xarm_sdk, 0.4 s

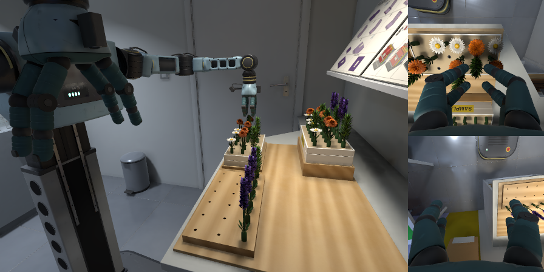R 439 -250 347, 0 0 -100, 0 100 0, 112, tips 19 -66 131, 19 66 131, -19 66 131, -19 -66 131. L 463 535 192, 1 0 -100, -9 100 0, 24, tips 19 21 131, 19 -20 130, -19 -18 130, -19 19 131. Base. Camera 685 -422 413, -41 85 -32, 91 42 -6
right.set_servo_cartesian([438.8, -249.9, 346.5, -179.9, -0.1, 180.0])
right.set_gripper_position(850)
right.move_thumb(18.6, -65.9, 131.1)
right.move_index(18.6, 65.7, 131.2)
right.move_middle(-18.6, 65.7, 131.2)
right.move_ring(-18.6, -65.7, 131.2)
left.set_servo_cartesian([462.9, 534.8, 192.0, -180.0, 0.3, -174.8])
left.set_gripper_position(184)
left.move_thumb(18.7, 20.6, 130.6)
left.move_index(18.6, -19.9, 130.5)
left.move_middle(-18.6, -18.1, 130.2)
left.move_ring(-18.6, 19.2, 130.8)
base.move(0.0, 0.0, 0.0)

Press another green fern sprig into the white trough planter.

right.set_servo_cartesian([438.6, -250.0, 346.5, -180.0, -0.1, 180.0])
right.move_thumb(18.6, -65.8, 131.2)
left.set_servo_cartesian([478.7, 485.0, 239.1, -180.1, 0.2, -174.8])
left.set_gripper_position(205)
left.move_thumb(18.7, 21.6, 130.6)
left.move_index(18.6, -22.0, 130.5)
left.move_middle(-18.6, -21.1, 130.2)
left.move_ring(-18.6, 21.0, 130.7)
base.move(-0.1, -0.1, 0.0)
